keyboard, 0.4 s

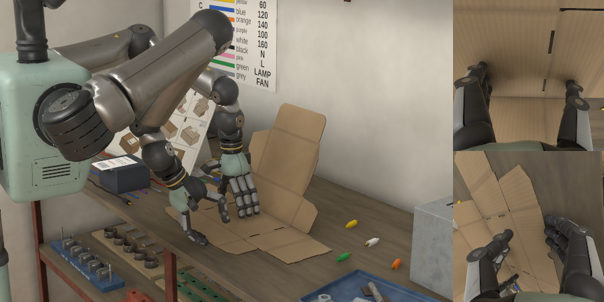R -41 704 1652, 52 84 15, -80 54 -25, 53, tips 0 -36 145, 23 35 147, 0 35 147, -23 38 147. L 16 723 1864, 5 100 2, -48 1 87, 126, tips 0 76 145, 23 -75 146, 0 -74 147, -23 -74 146. Base. Camera 1591, 0 30 96, 100 1 0

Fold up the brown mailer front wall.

R> d1 r1 w1 j1 x1 ring 0 -3 -2 L> x8 index 0 1 1
